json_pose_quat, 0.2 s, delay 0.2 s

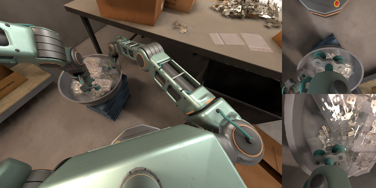R 707 69 532, 9 38 -92, -20 91 36, 0. L 430 154 676, 0 0 -100, 0 100 0, 40. Camera 113 -17 1091, 47 -13 -88, -27 -96 0
{"right": {"position": [0.707, 0.069, 0.532], "rotation": [0.065, -0.090, 0.976, 0.189], "gripper": 0.000}, "left": {"position": [0.430, 0.154, 0.676], "rotation": [0.000, 0.000, -1.000, 0.000], "gripper": 0.040}}

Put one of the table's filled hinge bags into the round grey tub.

{"right": {"position": [0.707, 0.069, 0.522]}}
